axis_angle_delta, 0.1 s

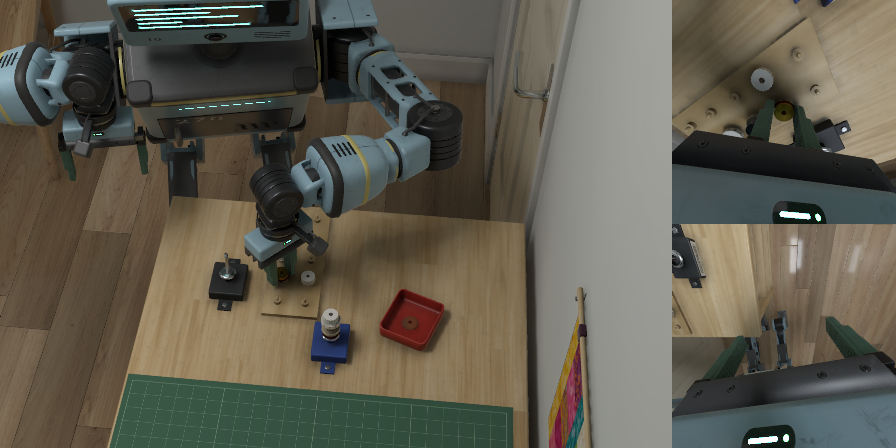R 379 -207 175, 0 0 -100, 0 -100 0, 110. L 524 69 30, -1 1 -100, 53 -85 -1, 28. Base. Camera 1732 -6 1560, -65 9 -76, 13 99 1

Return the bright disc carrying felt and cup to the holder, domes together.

right position: 0.0 0.0 0.0
left position: 0.0 -0.1 2.9; rotation: -0.28 -0.91 0.32 0.1; gripper: 0.0
base: 0.0 0.0 0.0
